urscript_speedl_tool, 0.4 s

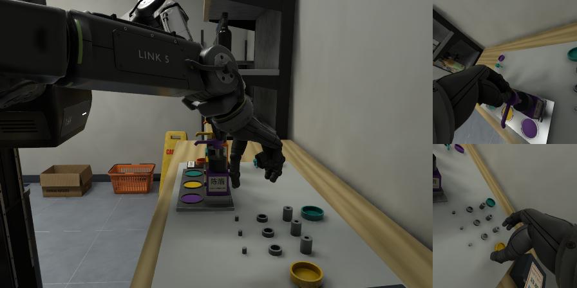R 66 183 500, 0 100 0, 88 0 48, 59, tips 13 3 104, 20 75 105, 5 75 105, -8 33 55, -18 32 50. L 7 163 756, 1 100 0, -57 0 -82, 0, tips 13 -37 102, 19 -44 103, 5 -43 103, -8 -34 52, -17 -34 47. Base. Camera 1217, 0 24 97, 100 0 0

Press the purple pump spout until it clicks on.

speedl(in_tool([0.000, 0.000, 0.000, 0.00, 0.00, 0.00]), a=5) # right
rq_move(66) # right
set_thumb([0.000, 0.000, 0.000]) # right
set_index([0.000, 0.000, 0.000]) # right
set_middle([0.000, 0.000, 0.000]) # right
set_ring([0.000, 0.000, 0.000]) # right
set_little([0.000, 0.000, 0.000]) # right
speedl(in_tool([0.000, 0.002, -0.014, 0.00, 0.00, 0.00]), a=5) # left
rq_move(254) # left
set_thumb([-0.003, 0.017, 0.007]) # left
set_index([0.001, -0.008, 0.002]) # left
set_middle([0.000, -0.006, 0.003]) # left
set_ring([0.000, -0.002, -0.002]) # left
set_little([-0.002, -0.002, -0.005]) # left
set_base([0.000, 0.000, 0.000])
